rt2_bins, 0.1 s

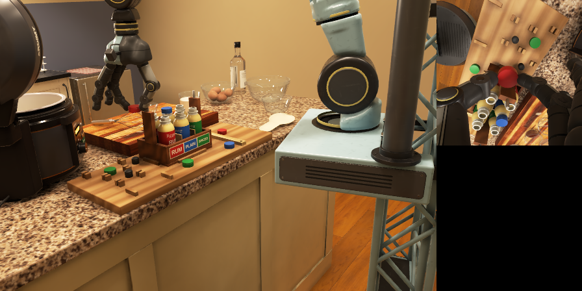R 587 147 228, 2 1 -100, 99 11 2, 28, tips 0 -29 175, 30 95 176, 0 22 177, -30 96 176. Camera -44 982 470, 40 -85 -34, -91 -41 -5

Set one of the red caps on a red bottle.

0 131 112 134 127 127 132 233 128 128 128 128 128 128 128 128 128 128 128 128
